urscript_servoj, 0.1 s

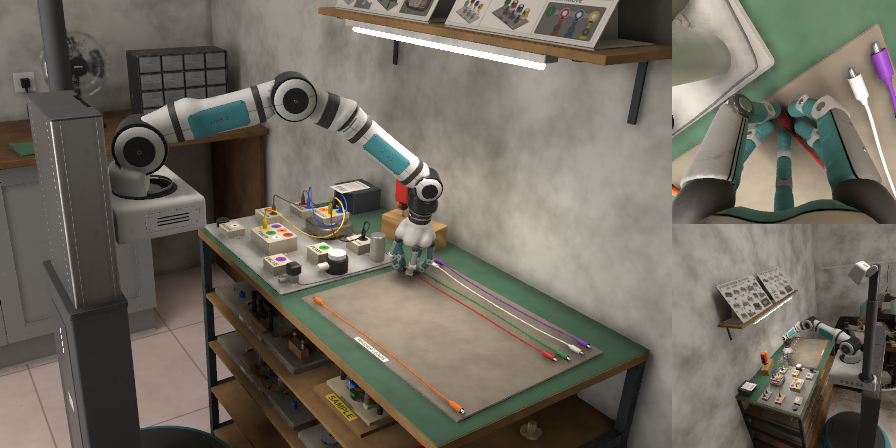R joints 21 67 62 12 56 59, 692 -193 25, -1 19 -98, 5 -98 -19, 26, tips 0 -20 146, 20 -7 147, 13 17 146, -13 18 147, -20 -6 146. Torso joints 750. Base. Camera -353 -1459 817, 50 78 -38, 85 -53 2
servoj([0.3612, 1.1687, 1.0875, 0.2060, 0.9731, 1.0381])
rq_move(213)
set_thumb([0.000, -0.020, 0.146])
set_index([0.020, -0.007, 0.147])
set_middle([0.013, 0.017, 0.146])
set_ring([-0.013, 0.018, 0.147])
set_little([-0.020, -0.006, 0.146])
set_torso([0.750])
set_base([0.000, 0.000, 0.0000])

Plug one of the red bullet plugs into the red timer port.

servoj([0.3565, 1.1687, 1.0920, 0.2049, 0.9685, 1.0427])
rq_move(211)
set_thumb([0.000, -0.022, 0.146])
set_index([0.021, -0.007, 0.146])
set_ring([-0.013, 0.017, 0.147])
set_little([-0.021, -0.007, 0.146])
set_base([0.000, 0.000, -0.0003])
